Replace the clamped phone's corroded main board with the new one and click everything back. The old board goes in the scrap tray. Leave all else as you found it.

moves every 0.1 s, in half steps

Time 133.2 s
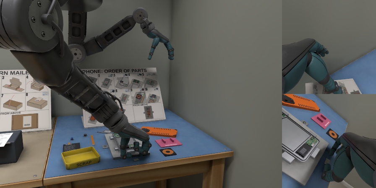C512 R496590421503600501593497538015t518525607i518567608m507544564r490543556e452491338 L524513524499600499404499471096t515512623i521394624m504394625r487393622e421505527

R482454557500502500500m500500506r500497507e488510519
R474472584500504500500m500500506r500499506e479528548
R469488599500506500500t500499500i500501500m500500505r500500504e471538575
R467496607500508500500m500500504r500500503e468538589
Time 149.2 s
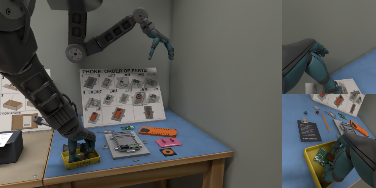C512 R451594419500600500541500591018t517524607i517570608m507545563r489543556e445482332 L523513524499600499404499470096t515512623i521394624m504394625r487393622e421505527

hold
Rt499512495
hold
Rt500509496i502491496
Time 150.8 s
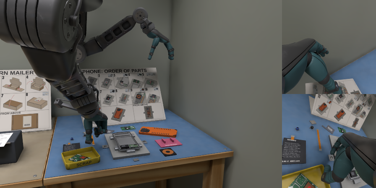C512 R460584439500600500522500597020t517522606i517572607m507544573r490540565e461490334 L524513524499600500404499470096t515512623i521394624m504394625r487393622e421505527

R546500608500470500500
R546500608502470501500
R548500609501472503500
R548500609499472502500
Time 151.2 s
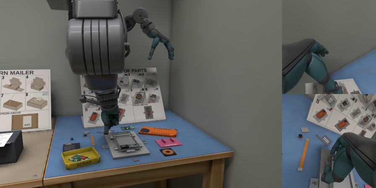C512 R469584461500600501502499600020t517522606i517572607m507544574r490540566e479501351 L524513524499600500404499470096t515512623i521394624m504394625r487393622e421505527

R548498609499470502500e598524608
R546498608500470500500e597512612
R548500607502472501500
R545502606501472503500
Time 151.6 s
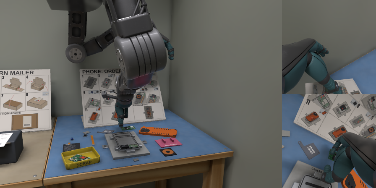C512 R479584484500600501481499598020t517522606i517572607m507544574r490540566e498505374 L523513524499600500404499470096t515512623i521394624m504394625r487393622e421506527

R540510592499478502500
R533518575500484500500
R516526543
R507526519
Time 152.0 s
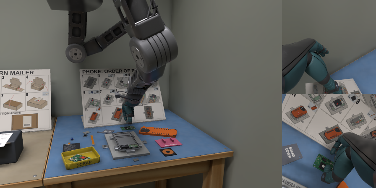C512 R484588497500600500471500596020t517522606i517572607m507544574r490540566e507502393 L524512524499600500404499470096t515512623i521394624m504394625r487393622e421505527

R501520503
hold
hold
hold
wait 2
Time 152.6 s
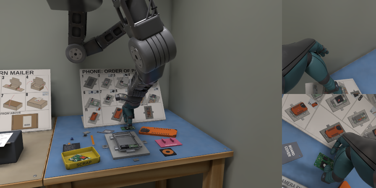C512 R485590497500600500471500596020t517522606i517572607m507544574r490540566e506502394 L524513524499600499404499470096t515512623i521394624m504394625r487393622e421505527

R500512500
R500522500500498500500
R500522500
R502516501
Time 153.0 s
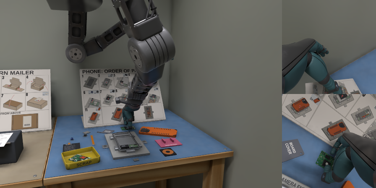C512 R485593497500600500470500595020t517522606i517572607m507544574r490540566e506502396 L523513524499600500404499470096t515512623i521394624m504394625r487393622e421505527

R502514501
R500512500
R500508500
R499506497
Ri500495501
Rt500502500i500499500
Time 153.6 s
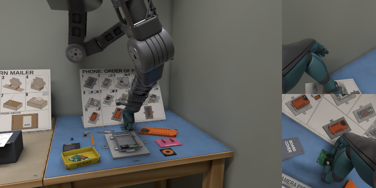C512 R485595497500600501470499595020t517522606i517571607m507544574r490540566e505502397 L524513524499600499404499471096t515512623i521394624m504394625r487393622e421505527

Rt500506499i500496499m500500498r500500498
Rt500510498i501493498m500500497r500500497
R501506498t501510497i502492497m500500497
R501504498i501491497m500500497r500500497
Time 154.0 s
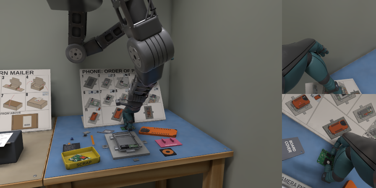C512 R485595497500600501470499596018t517524606i517570606m507544571r490540563e505502397 L524513524499600499404499470096t515512623i521394624m504394625r487393622e421505527

R501498498t501509498i501492498m500500497r500500497
R499482497m500500497
R499466496m500500497r500500497
R501460490500504500500t501510497i502491497m500500497
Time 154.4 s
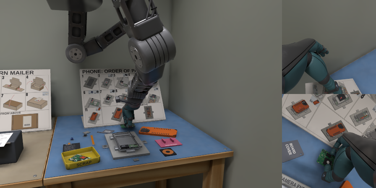C512 R485590497500600501471499596017t517524607i517570607m507544567r490540560e506502395 L523513524499600499404499471096t515512623i521394624m504394625r487393622e421506527

R502462482499508502500m500500497r500501497
R499470477499520502500
R501478477500530500500m500501498r500501498
R499488475500536500500
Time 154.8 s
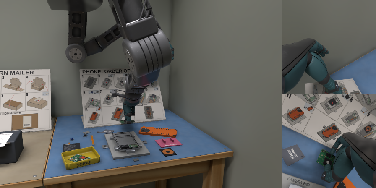C512 R485585492499600501486499599017t517525607i518570608m507544564r490541557e502504386 L523513524499600499404499471096t515512623i521394624m504394625r487393622e421506527

R501492475500538500500
R502494473500538500500t501510496m500501499r500501499
R500496473499538497500
R500498473499538497500
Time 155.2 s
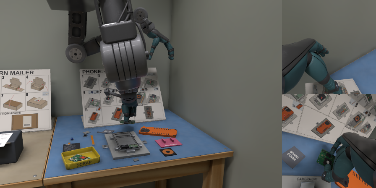C512 R485583487500600500513500599018t517525607i518570608m507546563r490542556e489508377 L524513524499600499404499471096t515512623i521394624m504394625r487393622e421505527

R500500473500538500500
R503500471500538500500e437502474
R501500471501538498500e438500479
R500500473501538498500
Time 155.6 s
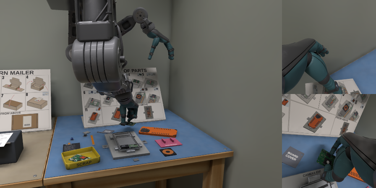C512 R485583481500600501540499592018t517525607i518570608m507546563r490542556e476508371 L524513524499600499404499471096t515512623i521394624m504394625r487393622e421505527

R500500473498538499500
R502500473498538499500
R500500473498538499500
R501500471501538498500
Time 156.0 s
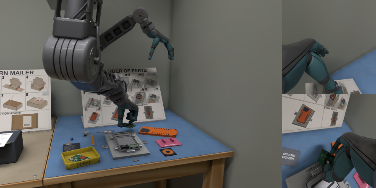C512 R485583475500600500563500578018t517525607i518570608m507546563r490542556e463507369 L523513524499600499404499471096t515512623i521394624m504394625r487393622e421505527

R500500473501538498500
R500500473500538500500
R500500473498538499500
R500500473498536499500
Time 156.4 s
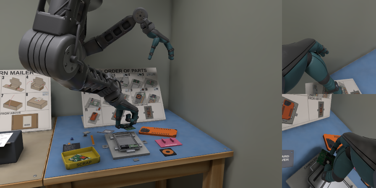C512 R486583469500600500582500558018t517525607i518570608m507546563r490542556e452505369 L524513524499600499404499471096t515512623i521394624m504394625r487393622e421505527

R500500473498536499500e465490506
R502500473500538500500e469492507
R502500473501538498500
R500500473501538498500
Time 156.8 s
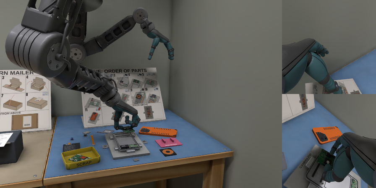C512 R486583464500600501594499534018t517525607i518570608m507546563r490542556e444503370 L524513524499600499404499471096t515512623i521394624m504394625r487393622e421506527

R500500473498538499500
R500500473498538499500
R502502473498538499500
R500502473500538500500
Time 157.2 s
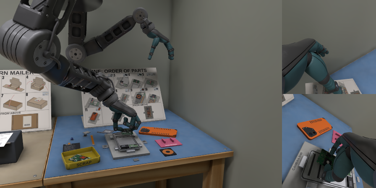C512 R486584458500600500600500507018t517525607i518570608m507546563r490542556e438501373 L523513524499600499404499471096t515512623i521394624m504394625r487393622e421505527

R500502473500538500500
R500502473500538500500
R500504473498536499500e497500510
R500508473498534499500e511506504
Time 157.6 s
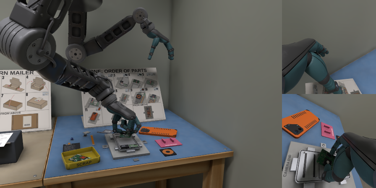C512 R486584453501600500598499481018t517525607i518570608m507546563r490542556e434500377 L523513524499600499404499470096t515512623i521394624m504394625r487393622e421506527

R504512472498532499500e509506505
R500520479500520500500e505502506
R500526487
R500522492
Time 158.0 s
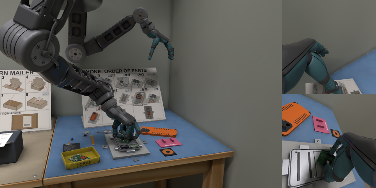C512 R486588449501600500595499469018t517525607i518570608m507546563r490542556e436501377 L523513524499600499404499470096t515512623i521394624m504394625r487393622e421505527

R503512499
R500504500
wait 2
Rt501505498i500495498
Rt500501500i500499500
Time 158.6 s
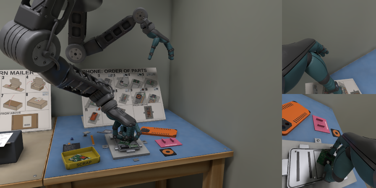C512 R487589448501600500595499469018t517524607i517570607m507546563r490542556e437501377 L524513524499600499404499470096t515512623i521394624m504394625r487393622e421505527

Rt500498500i500502500
hold
R498498499
R500490500
R500486500499492502500m500500501r500500501
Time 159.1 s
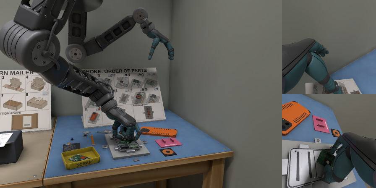C512 R486588448501600500595499470021t517523607i518572607m507546563r490542556e436501377 L523513524499600499404499470096t515512623i521394624m504394625r487393622e421505527

R500488500501476503500t500499500m500499505r500499505
R500492500501464503500i499500500m500498507r500498507
R500494500501460504500m500498508r500498506
R501496503501460504500m500500506r500499505
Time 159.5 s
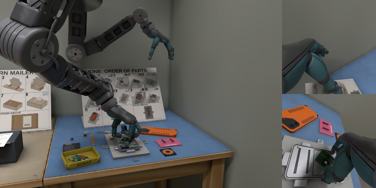C512 R486586448499600500600501490020t517522607i517572607m507544570r490540562e438500370 L523513524499600499404499471096t515512623i521394624m504394625r487393622e421505527

R502496501501462503500m500500504
R502496501501462503500r500500503
R500496500501462504500
R502496501499462504500
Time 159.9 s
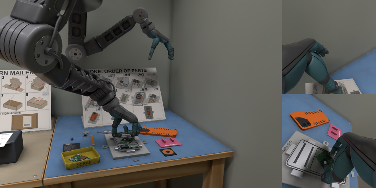C512 R486586449496600499598504518020t517522607i517572607m507544574r490540566e443500362 L523513524499600499404499471096t515512623i521394624m504394625r487393622e421505527

R502496501499462502500
R500498500499460502500e543502463
R500496500499460502500
R502496501499462502500
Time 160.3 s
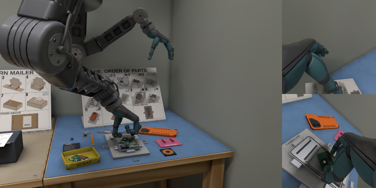C512 R487585448496600497589505545020t517522607i517572607m507544574r490540566e451501355 L524513524499600499404499471096t515512623i521394624m504394625r487393622e421506527

R499496502501462504500
R498498499499462504500
R502496501499462502500
R501496503499462502500
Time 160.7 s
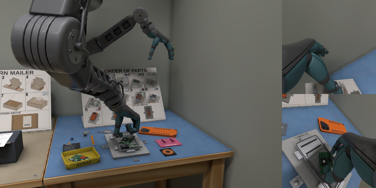C512 R486584449495600495574507567020t517522607i517572607m507544574r490540566e460500350 L524513524499600499404499471096t515512623i521394624m504394625r487393622e421506527

R500498500499460502500
R500498500499460502500
R500496500500462500500
R501496503500462500500
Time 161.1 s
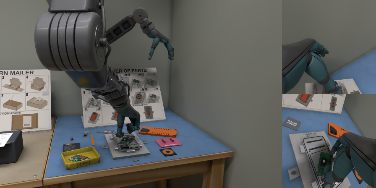C512 R487584449496600493552508585020t517522607i517572607m507544574r490540566e471500346 L524513524499600499404499470096t515512623i521394624m504394625r487393622e421506527

R499498502499462502500e567492494
R500498500499462502500
R500498500502462501500
R499498502502460501500
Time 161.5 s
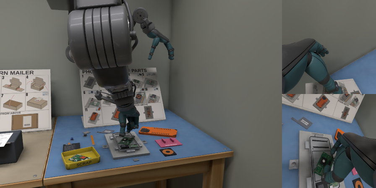C512 R486583449498600492527508596020t517522607i517572607m507544574r490540566e484498345 L524513524499600500404499470096t515512623i521394624m504394625r487393622e421505527

R499498502499460502500
R501498503499462502500
R499498502502462501500
R500498500502462501500
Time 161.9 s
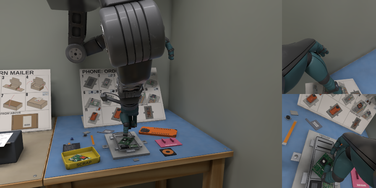C512 R486583449500600492500508600020t517522607i517572607m507544574r490540566e496496347 L523513524499600500404499470096t515512623i521394624m504394625r487393622e421505527

R502500501502460501500
R501500503502460501500
R501500504502462501500
R499502502501462503500
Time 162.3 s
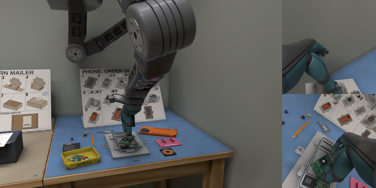C512 R487583450502600494472507596020t517522607i517572607m507544574r490540566e509492351 L524513524499600500404499470096t515512623i521394624m504394625r487393622e421505527

R499502502501462503500
R501502503501462503500
R499504502501462503500
R500504500502460501500
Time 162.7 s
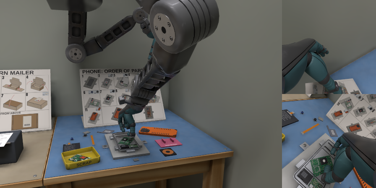C512 R487583450503600495447505585020t517522607i517572607m507544574r490540566e520488358 L523513524499600500404499470096t515512623i521394624m504394625r487393622e421505527

R500504500504460501500e552474548
R500502500503462503500
R502502501501462503500
R500502500501462503500
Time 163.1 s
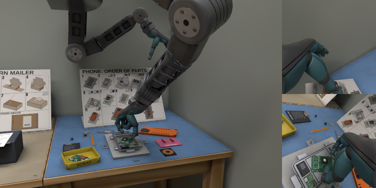C512 R487584450503600498426503567021t517522607i517572607m507544574r490540566e529484368 L524513524499600500404499470096t515512623i521394624m504394625r487393622e420505527

R498504499501460504500
R500504500501460504500
R500504500501460503500
R500504500501464503500
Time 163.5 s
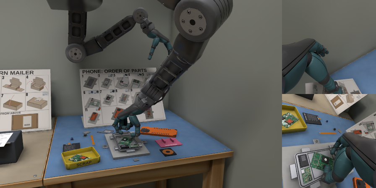C512 R487585450501600500410501544021t517522607i517572607m507544574r490540566e532482375 L524513524499600500404499470096t515512623i521394624m504394625r487393622e420505527

R498506499501468503500
R500504500501478503500
R500502500
hold
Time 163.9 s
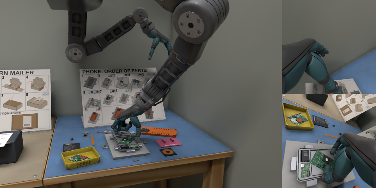C512 R487586450499600500404499528021t517522607i517572607m507544574r490540566e532483379 L523513524499600500404499470096t515512623i521394624m504394625r487393622e420505527

R500500500500500500500
hold
hold
R500506500
R503510499
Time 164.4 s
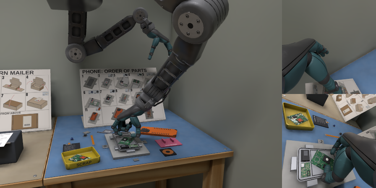C512 R487586450499600500404499528021t517522607i517572607m507544574r490540566e532483379 L524513524499600499404499470096t515512623i521394624m504394625r487393622e420505527

R501512498
R501512498
R500512500
R502512501
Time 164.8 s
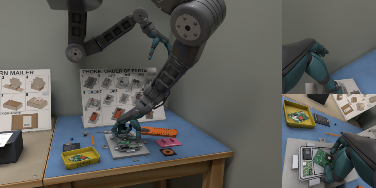C512 R487589450499600500404499528021t517522607i517572607m507544574r490540566e531485379 L523513524499600499404499470096t515512623i521394624m504394625r487393622e420505527

R502510501
R500506500
hold
Rt500505501i500495501
Ri501491501
Ri500496501
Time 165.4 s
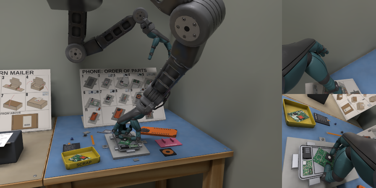C512 R487589450499600501404499528018t517523607i517569608m507544574r490540566e531485380 L524513524499600499404499470096t515512623i521394624m504394625r487393622e420505527

Rt500501499i500499499
Rt500507498i501494497m500500498r500501498
Rt501511496i502489495m500500497r500500497
Rt501512496i502488495m500500497
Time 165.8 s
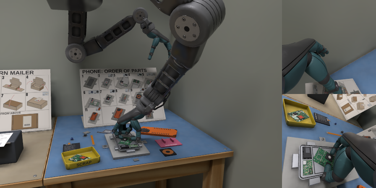C512 R487589450499600500404499528018t517524606i517570607m507544571r490540564e531485380 L524513524499600499404499470096t515512623i521394624m504394625r487393622e420505527

R499502497t501513496i502487495m500500497r500500497
R499498497m500500497r500500497
R498488499500502500500m500500497r500500497e510490501
R499480502500506500500e514486496
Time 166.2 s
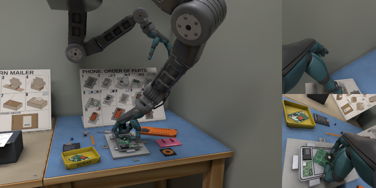C512 R487588450499600501404499529018t517524607i517569607m507544568r490540561e531484380 L523513524499600499404499470096t515512623i521394624m504394625r487393622e421505527

R500476506500518500500m500500497r500501497
R497480510499528502500
R495484515500536500500
R493490521500536500500m500501497r500501498
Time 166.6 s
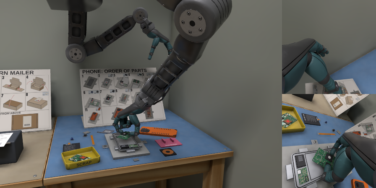C512 R486584452500600500412499548018t517524607i517569607m507544565r490541558e533483376 L524512524499600499404499471096t515512623i521394624m504394625r487393622e421505527

R493494523500536500500
R493496523500536500500
R493498523500538500500i502488495r500501499
R493500521500538500500
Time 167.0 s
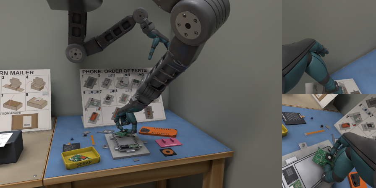C512 R485583457499600500428499569018t517524607i517569607m507545563r490543556e530484373 L524513524499600499404499470096t515512623i521394624m504394625r487393622e421505527

R493500521500536500500
R493500523500536500500
R493502523500536500500
R493504521500536500500
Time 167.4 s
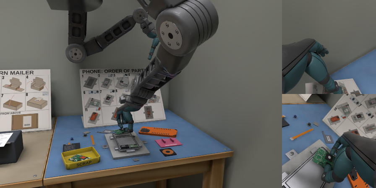C512 R484584462499600500448499585018t517524607i517569607m507545563r490543556e522490368 L523513524499600499404499471096t515512623i521394624m504394625r487393622e421505527

R494506519500536500500
R495510517500536500500
R497516510501528498500
R499518502501518498500
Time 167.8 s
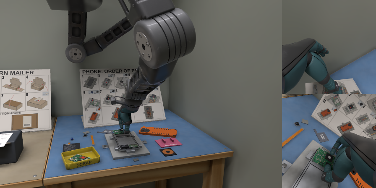C512 R483586464499600501468499595018t517524607i517569607m507545563r490543556e511497364 L523513524499600499404499471096t515512623i521394624m504394625r487393622e421505527

R502512501501510498500
hold
hold
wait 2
R502502501
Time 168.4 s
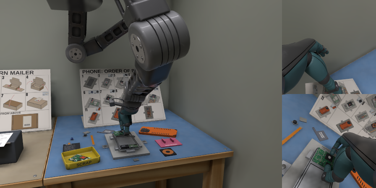C512 R483587464500600501471499596018t517524607i517569607m507545563r490543556e508498363 L524513524499600499404499470096t515512623i521394624m504394625r487393622e421505527

R502504501
R502506501
R499506502
R500506500t501510497i502491497
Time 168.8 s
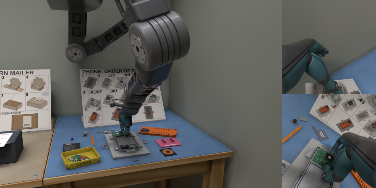C512 R483588465500600501471499596018t517524607i517569607m507545563r490543556e508498364 L523513524499600499404499470096t515512623i521394624m504394625r487393622e421505527

R500504500t500503499i500497499
Rt500499500i500501500
Rt499498500i499502500
Ri500502500
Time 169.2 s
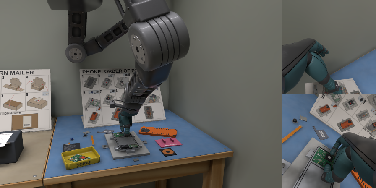C512 R483589465500600501471499596019t517523607i517570608m507545563r490543556e508498364 L523513524499600499404499470096t515512623i521394624m504394625r487393622e421505527

Rt500499500m500499503r500499503
Ri500501500m500499507r500498506
R500496500m500498507r500497507
R500492500m500500506r500499506
